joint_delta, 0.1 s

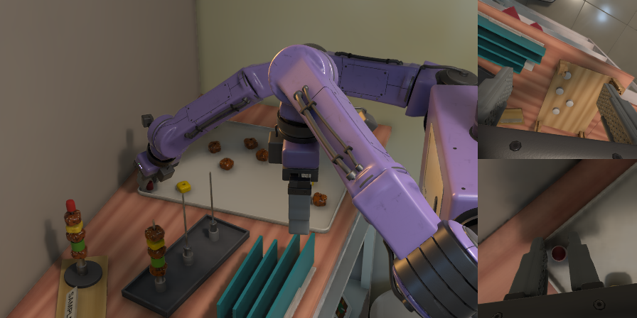R joints 101 15 17 49 -53 -45 -92, 721 -392 31, 38 -39 -84, -71 -71 1, 25. L joints 152 49 70 116 94 124 -159, 342 164 402, 0 0 -100, 0 100 0, 94. Torso joints 818. Base. Camera 313 1070 1089, 11 -82 -56, -99 -11 -3

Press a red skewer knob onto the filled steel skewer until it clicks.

R496499496499495510504500 B500500500
